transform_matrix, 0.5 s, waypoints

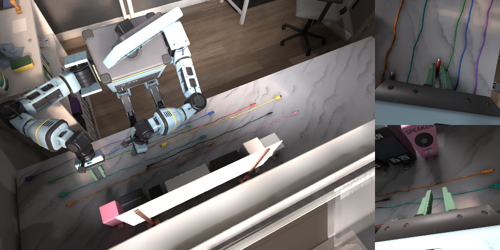R 546 -334 99, 42 -1 -91, -1 -100 1, 25. L 462 -162 15, 0 -43 -90, -100 0 0, 10. Base. Camera 980 -91 1069, -45 21 -87, 42 91 0
right matrix: 0.907 -0.005 0.421 0.546 -0.002 -1.000 -0.009 -0.334 0.421 0.007 -0.907 0.099; gripper: 0.025
left matrix: 0.003 -1.000 0.000 0.462 -0.904 -0.003 -0.429 -0.162 0.429 0.002 -0.904 0.015; gripper: 0.010
base: 0.000 0.000 0.000

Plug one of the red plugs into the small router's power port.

right matrix: 0.907 -0.023 0.420 0.546 -0.018 -1.000 -0.016 -0.333 0.421 0.007 -0.907 0.099
left matrix: 0.005 -1.000 -0.003 0.461 -0.904 -0.003 -0.427 -0.162 0.427 0.004 -0.904 0.032; gripper: 0.000
